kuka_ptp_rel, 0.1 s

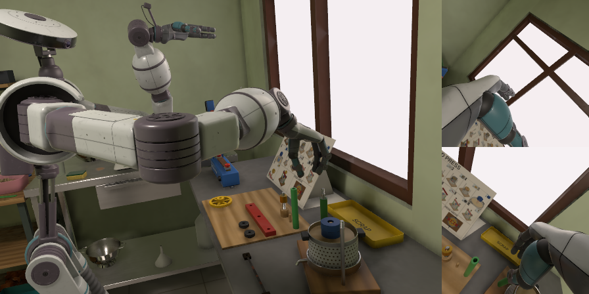R joints 92 66 -84 105 56 -64 51, 727 -375 251, 2 -3 -100, 100 -8 2, 36, tips 21 30 153, 33 86 155, 9 86 154. L joints 74 16 -16 134 17 -110 112, 610 95 721, 71 -68 -17, -69 -72 3, 119, tips 21 14 152, 30 -130 154, 6 -130 154. Torso joints 556. Base. Camera 109 -1245 631, 35 90 -26, 92 -38 -11

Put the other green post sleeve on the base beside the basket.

R: PTP_REL {A1 0.57, A2 -0.21, A3 -1.24, A4 0.02, A5 1.93, A6 2.26, A7 -2.93}
R: GRIP(36.3)
L: PTP_REL {A1 -0.13, A2 0.03, A3 0.01, A4 0.01, A5 0.00, A6 0.05, A7 0.00}
